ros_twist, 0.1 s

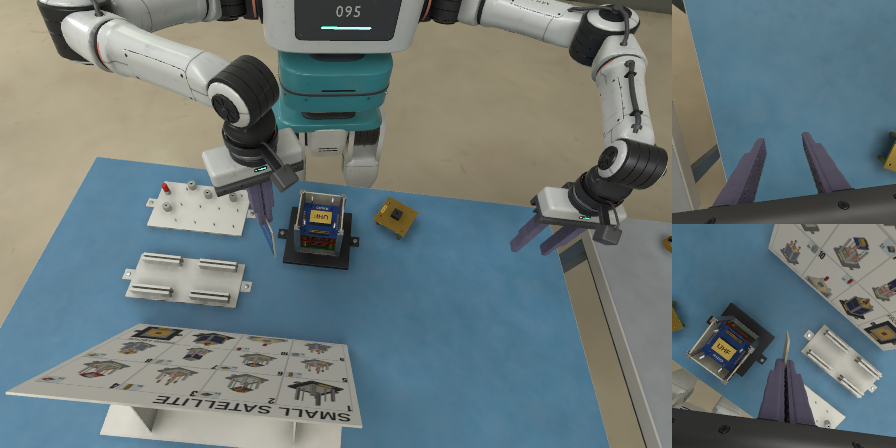R 496 -180 1069, 0 -1 -100, 34 -94 1, 2. L 559 349 989, 0 0 -100, -20 -98 0, 52. Base. Camera 834 -138 1603, -50 13 -86, 12 99 8

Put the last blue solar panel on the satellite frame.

right_twist: {linear: {x: -0.031, y: 0.171, z: 0.034}, angular: {x: 0.00, y: 0.02, z: 1.41}}
right_gripper: {position: 0.000}
left_twist: {linear: {x: 0.000, y: 0.000, z: 0.000}, angular: {x: 0.00, y: 0.00, z: 0.00}}
left_gripper: {position: 0.052}
cmd_vel: {linear: {x: 0.000, y: 0.000}, angular: {z: 0.00}}
